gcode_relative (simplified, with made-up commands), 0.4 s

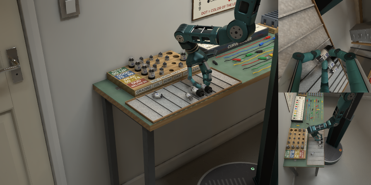R 224 -120 35, -20 55 -81, 49 77 41, 28, tips 0 -22 152, 19 11 152, -21 12 152. Base. Camera 588 1357 859, -4 -87 -49, -100 8 -4

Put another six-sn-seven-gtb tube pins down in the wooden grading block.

G91 G1 X0.3 Y-2.9 Z51.2 A-0.7 B0.0 C0.0 S9.2
M100 (index) -1.4 -1.6 -0.4
M100 (middle) 1.4 -1.2 -1.4
